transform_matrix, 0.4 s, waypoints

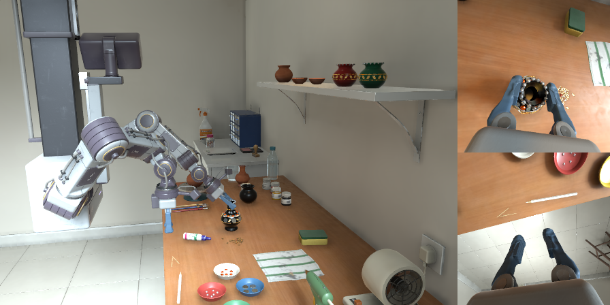R 310 -191 170, 0 0 -100, 0 -100 0, 30. L 562 124 106, 70 -12 -71, -17 -98 0, 36. Base. Camera 302 -1251 611, 18 96 -21, 98 -18 -1
right matrix: 1.000 0.004 0.001 0.310 0.004 -1.000 -0.002 -0.191 0.001 0.002 -1.000 0.170; gripper: 0.030
left matrix: 0.696 -0.175 0.696 0.562 -0.122 -0.985 -0.124 0.124 0.707 0.001 -0.707 0.106; gripper: 0.036
base: 0.000 0.000 0.000

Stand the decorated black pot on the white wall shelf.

right matrix: 1.000 0.005 0.002 0.310 0.005 -1.000 -0.001 -0.191 0.002 0.001 -1.000 0.170
left matrix: 0.697 -0.174 0.696 0.542 -0.123 -0.985 -0.123 0.126 0.707 0.001 -0.708 0.212; gripper: 0.027
